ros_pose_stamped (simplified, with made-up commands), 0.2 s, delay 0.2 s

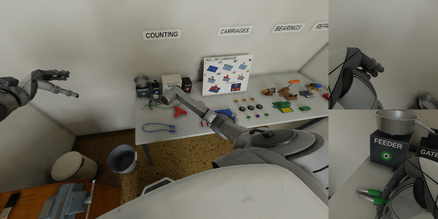R 675 -129 38, 7 48 -88, 99 -16 -1, 2, tips 18 37 122, 19 63 123, 7 48 68, -11 46 61. L 617 199 388, 36 -69 -63, -93 -27 -24, 104, tips 9 10 133, 25 -112 135, 7 -113 135, -11 -113 131. Base. Camera 126 -28 677, 58 -23 -78, -37 -93 0
right_pose: {position: {x: 0.6751, y: -0.1289, z: 0.0381}, orientation: {x: -0.738, y: -0.627, z: -0.188, w: 0.164}}
right_gripper: {position: 0.0021}
right_thumb: {thumb_x: 0.0175, thumb_y: 0.0371, thumb_z: 0.1215}
right_index: {index_x: 0.0190, index_y: 0.0625, index_z: 0.1230}
right_middle: {middle_x: 0.0068, middle_y: 0.0482, middle_z: 0.0679}
right_ring: {ring_x: -0.0110, ring_y: 0.0459, ring_z: 0.0605}
left_pose: {position: {x: 0.6165, y: 0.1989, z: 0.3880}, orientation: {x: 0.689, y: -0.583, z: 0.400, w: 0.163}}
left_gripper: {position: 0.1037}
left_thumb: {thumb_x: 0.0088, thumb_y: 0.0099, thumb_z: 0.1331}
left_index: {index_x: 0.0249, index_y: -0.1125, index_z: 0.1348}
left_middle: {middle_x: 0.0065, middle_y: -0.1125, middle_z: 0.1353}
left_ring: {ring_x: -0.0114, ring_y: -0.1132, ring_z: 0.1313}
base: {forward: 0.0000, left: 0.0000, turn_left: 0.000}

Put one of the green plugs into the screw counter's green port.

right_pose: {position: {x: 0.6772, y: -0.1689, z: 0.0526}, orientation: {x: -0.827, y: -0.501, z: -0.209, w: 0.146}}
right_gripper: {position: 0.0000}
right_thumb: {thumb_x: 0.0185, thumb_y: 0.0462, thumb_z: 0.1188}
right_index: {index_x: 0.0210, index_y: 0.0536, index_z: 0.1190}
right_middle: {middle_x: 0.0068, middle_y: 0.0484, middle_z: 0.0676}
right_ring: {ring_x: -0.0110, ring_y: 0.0455, ring_z: 0.0610}
left_pose: {position: {x: 0.6169, y: 0.1989, z: 0.3877}, orientation: {x: 0.689, y: -0.583, z: 0.400, w: 0.163}}
